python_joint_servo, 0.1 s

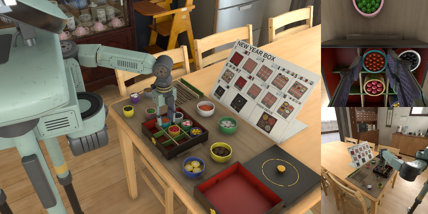R joints -97 105 87 129 77 82 -135, 546 193 774, 1 0 -100, 97 23 1, 45. Torso joints 544. Base. Camera 241 -670 1523, 25 76 -60, 94 -34 -3
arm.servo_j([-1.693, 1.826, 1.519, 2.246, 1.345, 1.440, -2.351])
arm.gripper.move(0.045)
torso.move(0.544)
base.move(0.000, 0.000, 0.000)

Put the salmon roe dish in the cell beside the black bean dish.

arm.servo_j([-1.692, 1.822, 1.528, 2.248, 1.355, 1.434, -2.354])
arm.gripper.move(0.038)
